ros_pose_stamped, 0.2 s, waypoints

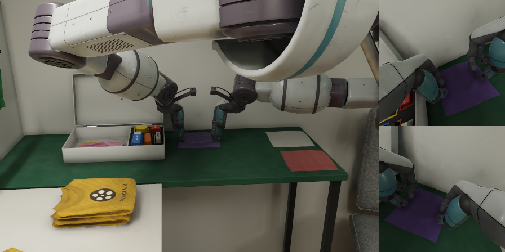R 747 -138 19, 10 25 -96, 92 -40 0, 2, tips 22 41 152, 24 73 153, 9 54 89. L 797 -24 19, -8 -19 -98, -92 40 0, 2, tips 22 -42 152, 24 -73 153, 9 -55 86. Base. Camera -345 500 519, 84 -41 -35, -44 -90 -1
right_pose: {position: {x: 0.7471, y: -0.1385, z: 0.0195}, orientation: {x: -0.827, y: -0.545, z: -0.114, w: 0.077}}
right_gripper: {position: 0.0021}
right_thumb: {thumb_x: 0.0223, thumb_y: 0.0407, thumb_z: 0.1519}
right_index: {index_x: 0.0244, index_y: 0.0726, index_z: 0.1531}
right_middle: {middle_x: 0.0086, middle_y: 0.0537, middle_z: 0.0891}
left_pose: {position: {x: 0.7971, y: -0.0238, z: 0.0192}, orientation: {x: 0.545, y: -0.832, z: 0.056, w: 0.088}}
left_gripper: {position: 0.0020}
left_thumb: {thumb_x: 0.0223, thumb_y: -0.0416, thumb_z: 0.1519}
left_index: {index_x: 0.0245, index_y: -0.0733, index_z: 0.1527}
left_middle: {middle_x: 0.0089, middle_y: -0.0547, middle_z: 0.0856}
base: {forward: 0.0000, left: 0.0000, turn_left: 0.000}

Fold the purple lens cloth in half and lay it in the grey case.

right_pose: {position: {x: 0.7476, y: -0.1385, z: 0.0197}, orientation: {x: -0.827, y: -0.545, z: -0.115, w: 0.074}}
right_gripper: {position: 0.0101}
right_thumb: {thumb_x: 0.0213, thumb_y: 0.0355, thumb_z: 0.1537}
right_index: {index_x: 0.0234, index_y: 0.0792, index_z: 0.1550}
right_middle: {middle_x: 0.0086, middle_y: 0.0542, middle_z: 0.0929}
left_pose: {position: {x: 0.7977, y: -0.0237, z: 0.0196}, orientation: {x: 0.546, y: -0.831, z: 0.057, w: 0.091}}
left_gripper: {position: 0.0103}
left_thumb: {thumb_x: 0.0213, thumb_y: -0.0364, thumb_z: 0.1533}
left_index: {index_x: 0.0235, index_y: -0.0791, index_z: 0.1548}
left_middle: {middle_x: 0.0089, middle_y: -0.0547, middle_z: 0.0917}
base: {forward: -0.0007, left: -0.0004, turn_left: 0.000}
